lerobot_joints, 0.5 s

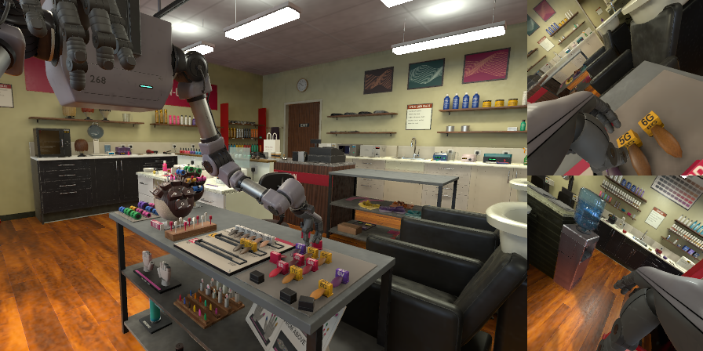R joints 39 21 114 -151 109 -166, 541 -209 504, 6 12 -99, 100 3 7, 96, tips 15 -12 123, 26 105 124, 5 106 125, -16 106 122, -40 102 103. L joints -8 22 79 -16 -70 94, 339 537 65, 0 0 -100, -9 -100 0, 32, tips 15 -23 124, 23 -70 125, 5 -70 125, -11 -40 66, -27 -37 59. Torso joints 603. Base. Camera 891 -312 431, -68 72 -13, 73 69 1
{"right_j1.pos": 39.1, "right_j2.pos": 20.8, "right_j3.pos": 113.7, "right_j4.pos": -151.1, "right_j5.pos": 109.1, "right_j6.pos": -166.1, "right_grip.pos": 100, "right_thumb_x.pos": 15.0, "right_thumb_y.pos": -12.0, "right_thumb_z.pos": 123.1, "right_index_x.pos": 25.9, "right_index_y.pos": 105.4, "right_index_z.pos": 124.4, "right_middle_x.pos": 5.0, "right_middle_y.pos": 106.3, "right_middle_z.pos": 125.3, "right_ring_x.pos": -16.1, "right_ring_y.pos": 106.2, "right_ring_z.pos": 121.7, "right_little_x.pos": -39.7, "right_little_y.pos": 102.0, "right_little_z.pos": 103.2, "left_j1.pos": -8.3, "left_j2.pos": 22.1, "left_j3.pos": 79.3, "left_j4.pos": -16.0, "left_j5.pos": -70.3, "left_j6.pos": 93.8, "left_grip.pos": 33, "left_thumb_x.pos": 15.3, "left_thumb_y.pos": -23.2, "left_thumb_z.pos": 123.9, "left_index_x.pos": 22.6, "left_index_y.pos": -70.4, "left_index_z.pos": 125.4, "left_middle_x.pos": 5.0, "left_middle_y.pos": -70.1, "left_middle_z.pos": 125.1, "left_ring_x.pos": -11.3, "left_ring_y.pos": -40.4, "left_ring_z.pos": 65.9, "left_little_x.pos": -27.0, "left_little_y.pos": -37.3, "left_little_z.pos": 59.3, "t1.pos": 603.3, "forward.pos": 0.0, "left.pos": 0.0, "turn_left.pos": 0.0}

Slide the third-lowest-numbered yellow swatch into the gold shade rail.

{"right_j1.pos": 39.1, "right_j2.pos": 20.8, "right_j3.pos": 113.7, "right_j4.pos": -151.0, "right_j5.pos": 109.1, "right_j6.pos": -166.0, "right_grip.pos": 100, "right_thumb_x.pos": 15.0, "right_thumb_y.pos": -12.0, "right_thumb_z.pos": 123.1, "right_index_x.pos": 25.9, "right_index_y.pos": 105.4, "right_index_z.pos": 124.4, "right_middle_x.pos": 5.0, "right_middle_y.pos": 106.3, "right_middle_z.pos": 125.3, "right_ring_x.pos": -16.1, "right_ring_y.pos": 106.2, "right_ring_z.pos": 121.8, "right_little_x.pos": -39.7, "right_little_y.pos": 102.0, "right_little_z.pos": 103.2, "left_j1.pos": -6.8, "left_j2.pos": 21.8, "left_j3.pos": 76.1, "left_j4.pos": -16.5, "left_j5.pos": -68.1, "left_j6.pos": 93.6, "left_grip.pos": 34, "left_thumb_x.pos": 15.3, "left_thumb_y.pos": -23.0, "left_thumb_z.pos": 123.9, "left_index_x.pos": 22.7, "left_index_y.pos": -70.5, "left_index_z.pos": 125.4, "left_middle_x.pos": 5.0, "left_middle_y.pos": -70.0, "left_middle_z.pos": 125.1, "left_ring_x.pos": -11.5, "left_ring_y.pos": -40.4, "left_ring_z.pos": 66.0, "left_little_x.pos": -27.3, "left_little_y.pos": -37.2, "left_little_z.pos": 59.4, "t1.pos": 603.3, "forward.pos": 0.0, "left.pos": 0.0, "turn_left.pos": 0.0}
